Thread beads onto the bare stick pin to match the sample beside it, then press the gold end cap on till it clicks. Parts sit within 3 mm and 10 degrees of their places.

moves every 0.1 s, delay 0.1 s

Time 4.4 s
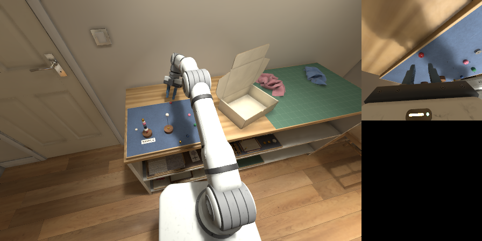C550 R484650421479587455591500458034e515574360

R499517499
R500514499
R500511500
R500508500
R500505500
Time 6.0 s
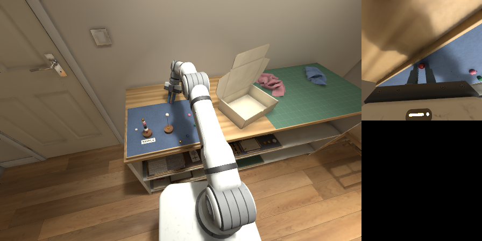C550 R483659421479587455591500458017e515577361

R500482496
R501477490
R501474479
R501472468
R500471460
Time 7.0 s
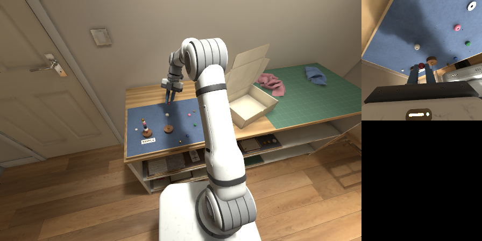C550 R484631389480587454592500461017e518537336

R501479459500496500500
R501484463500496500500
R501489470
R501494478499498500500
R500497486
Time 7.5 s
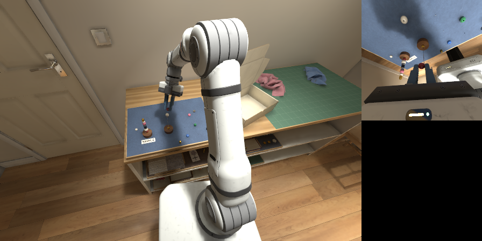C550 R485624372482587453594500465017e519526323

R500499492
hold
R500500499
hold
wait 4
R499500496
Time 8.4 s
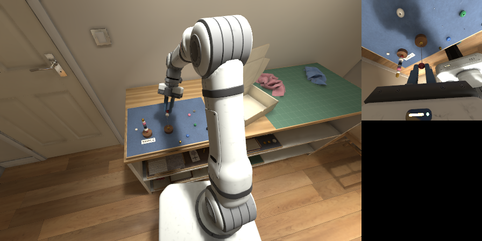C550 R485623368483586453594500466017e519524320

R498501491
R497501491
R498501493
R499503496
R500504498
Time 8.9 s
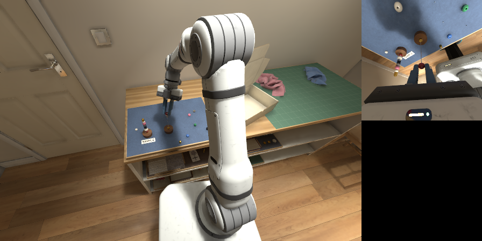C550 R484624365483586453594500466017e519523318

R500505500
R500505500
R500507500
R500509500
R500514500
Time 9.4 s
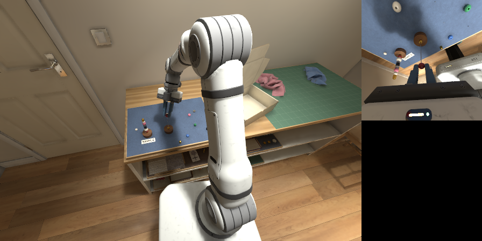C550 R484628365483586453594500467017e518524320

R500519500
R500524500
R500528500
R500530500
R500530501
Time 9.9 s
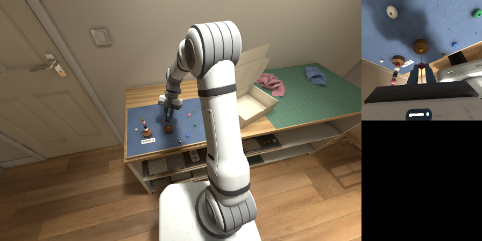C550 R484640365483586452594500467017e517528324

R500526500
R500520500
R500513500
R500507500
R500503500
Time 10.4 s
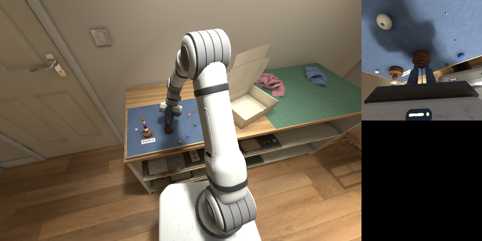C550 R484651365483586452594500467017e515533331

hold
hold
R500500500500500500516
hold
hold
hold
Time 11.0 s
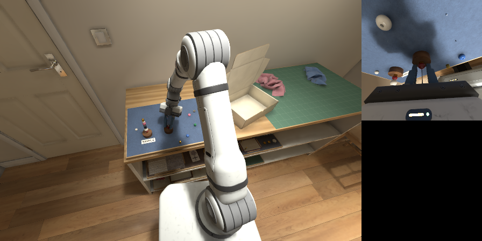C550 R484651365483586453594500467029e515533331

hold
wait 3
R502496505500500500504
R503493512500499500500
R503490520500498499500
R501488527500497499500
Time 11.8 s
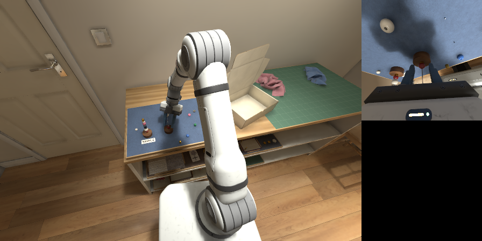C550 R484649368484586452595500468037e515534332

R497487533500496500500
R493489537500496500500
R490493536500497500500
R490498531500498500500
R493504522
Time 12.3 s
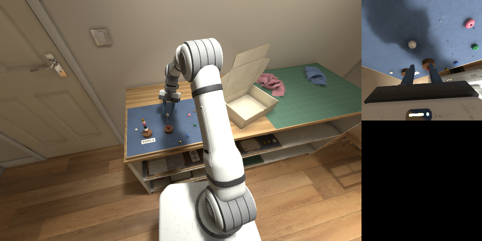C550 R481644387487586451596499473037e513544341

R495508514
R498508507501500500500
R499506502
hold
R500501500
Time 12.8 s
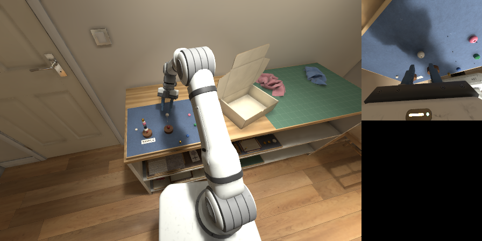C550 R480647392487587452597499474037e511548344

hold
hold
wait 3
R500507500
R500514500
R500517500
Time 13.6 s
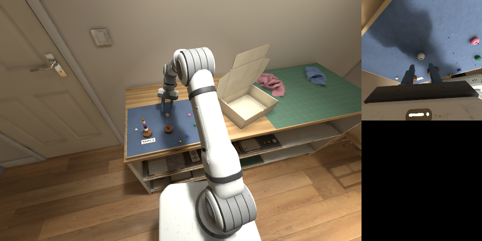C550 R480650392487587452596500474037e511548345

R500516500
R500514500
R500512500
R500507500
R500503500
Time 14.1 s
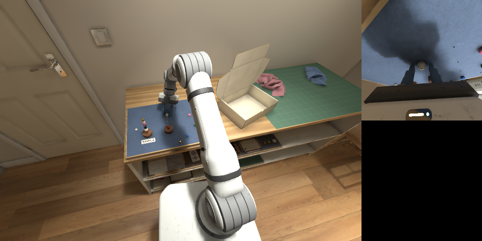C550 R480658392487587452597499474037e510552347

hold
R500501499
R500500499500500500476
hold
hold
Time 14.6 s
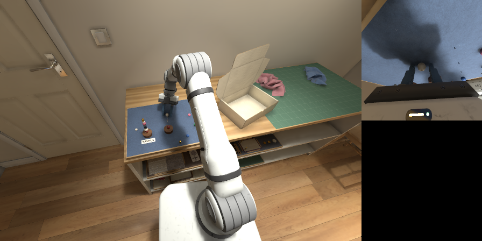C550 R480658392487587452597500474034e510553348

hold
hold
hold
R501500500
R501500500500500500492
R500500500
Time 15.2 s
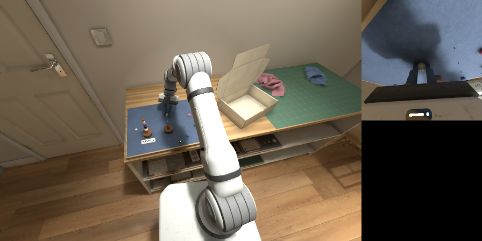C550 R480658392487587452597499474020e510553348

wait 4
R500495500
R500489500
R501481498
R501473494
R502465487
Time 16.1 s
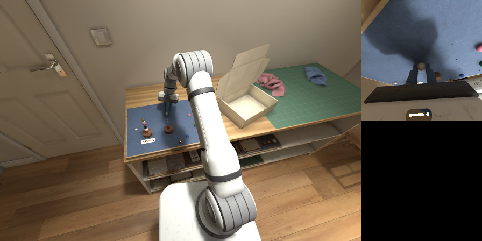C550 R480654392487587452596500474020e511550346

R504460480
R505457475499498500500
R505456473499496500500
R505462472499495499500
R506470472499495499500
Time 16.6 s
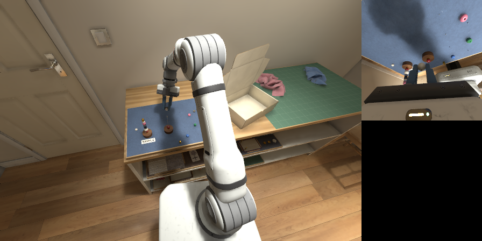C550 R482632381488587452597500476020e514535333

R506480475499496500500
R505489480500497500500
R503496486
R501499492
R500500496
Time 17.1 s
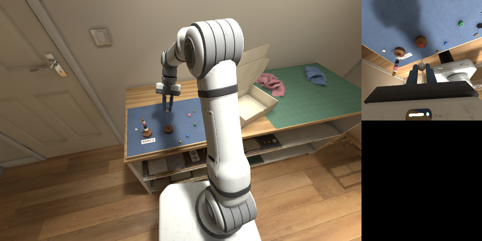C550 R484623370492587451598499482020e517526322

hold
R500499500
hold
hold
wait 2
R499501495
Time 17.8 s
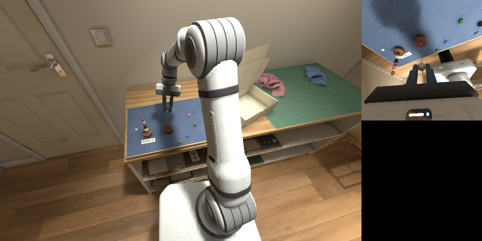C550 R484623369492587451598499482020e517525321

R498501491
R498501490
R499502492
R500503496
R500504498
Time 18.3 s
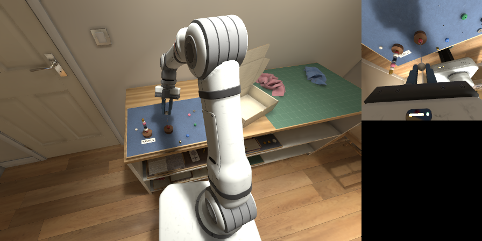C550 R484624365492587451598499482020e517524319

R500505499
R500506500
R500508500
R500511500
R500517500
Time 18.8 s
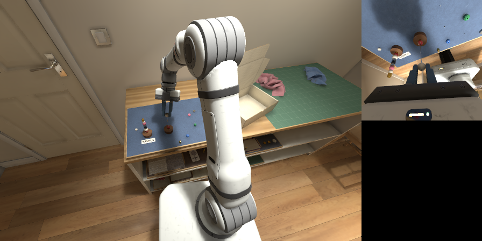C550 R484628364492587451598499482020e516525320

R500523500
R500529500
R500533500
R500530500
R500524500
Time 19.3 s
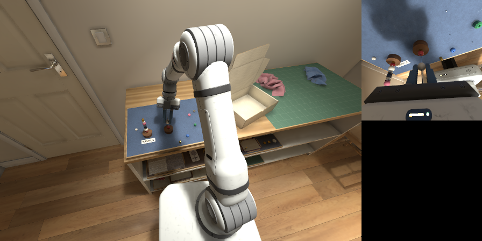C550 R484642364492586450598499483020e514529326

R500516500
R500509500
R500504500
hold
hold
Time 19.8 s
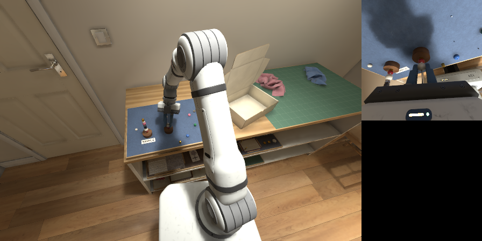C550 R484648364492587451598499483020e513533330

R500500500500500500516
hold
hold
hold
hold
hold
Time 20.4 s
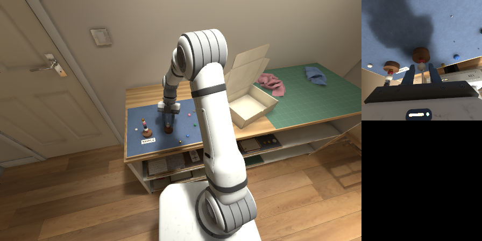C550 R484648364492587451598499483036e513533330

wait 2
R502497506
R506493513
R513491520
R519491526
R526493530
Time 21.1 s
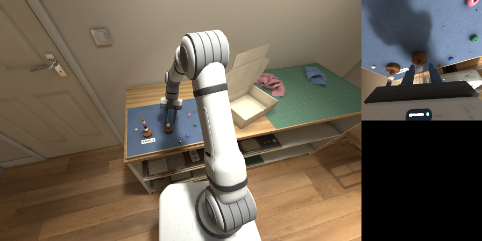C550 R488645371492587451598499483036e514534331

R532495532500500500495
R536496532500499500500
R538497531500496500500
R538499531500494500500
R538501530500492500500
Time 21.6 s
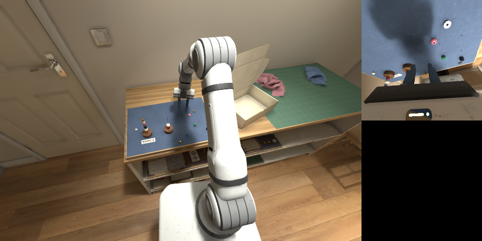C550 R506643388493586450599499486031e522539340

R535503527500492500500
R530505523500493500500
R522507517501494499500
R515509511501496499500
R507508505
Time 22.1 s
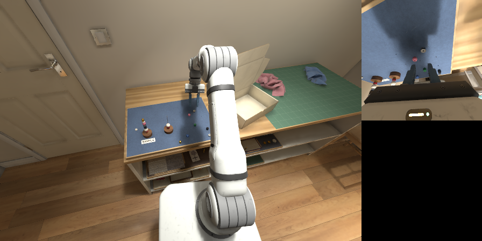C550 R522646401500586450600499499031e529550349

R503506502500499500500
R501503501
hold
hold
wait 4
R500507499
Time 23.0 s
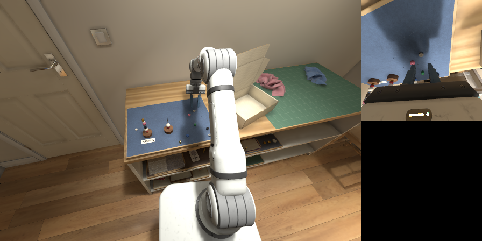C550 R523648402500586450600499500031e529551350

R500514499
R500518499
R500517499
R500514499
R500511500
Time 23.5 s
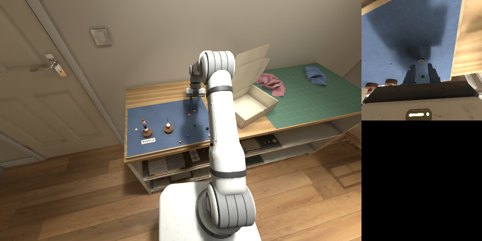C550 R523655401500586450600499500031e529554352

R500507500
R500503500
R500501500
R500500500500500500478
R500500500
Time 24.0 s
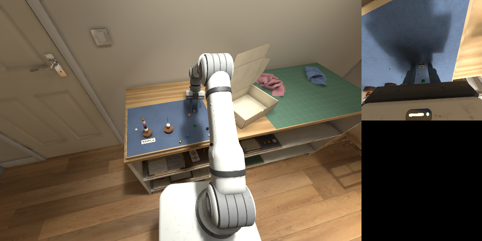C550 R523658401500586450600500500031e529556353

hold
hold
hold
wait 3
R500495500
R500489499
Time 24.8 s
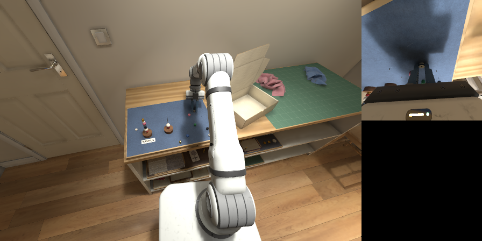C550 R523658401500586450600500500015e529555353

R497482497500498500500
R493477494500497500500
R484475486500496500500
R476473479500495500500
R470472474500495500500
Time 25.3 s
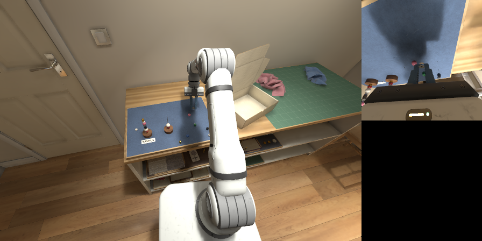C550 R519649398502587450600500504015e527549348

R468471473499495500500
R468472472499494500500
R468472472500494500500
R467473471500496500500
R467475471499497500500
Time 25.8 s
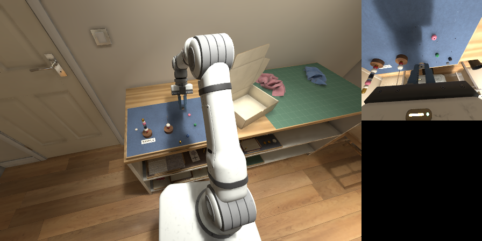C550 R503634384508587451599499515015e518535334

R469480474
R472484477
R478489481
R483494485
R489498491
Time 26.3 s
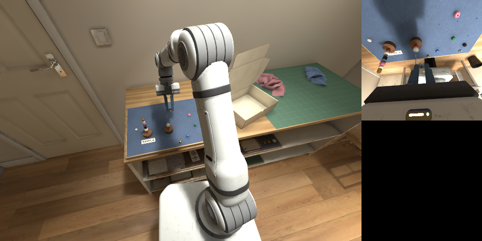C550 R487623371510586451598499517015e513528324

R493499495
hold
hold
hold
hold
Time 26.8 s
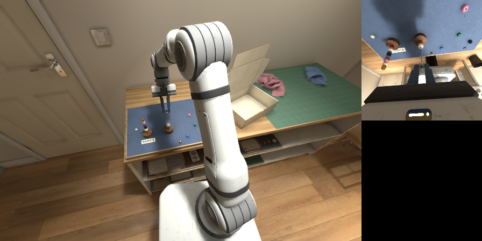C550 R484623368509586450599499517015e512527322

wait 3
R501500496
R501501492
R501502492
R501502494
R501503497
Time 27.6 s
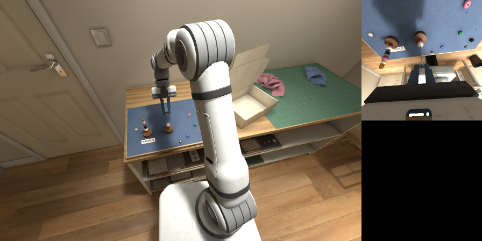C550 R484624365509586450599499517015e512526321

R500504498
R500505499
R500506500
R500507500
R500509500
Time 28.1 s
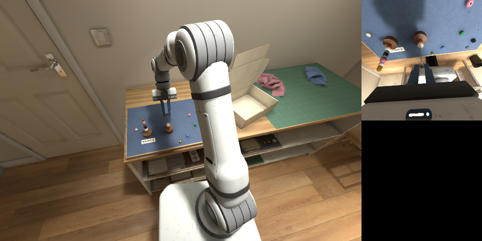C550 R484627364509586450599499517015e512527321

R500513500
R500517500
R500523500
R500526500
R500524500
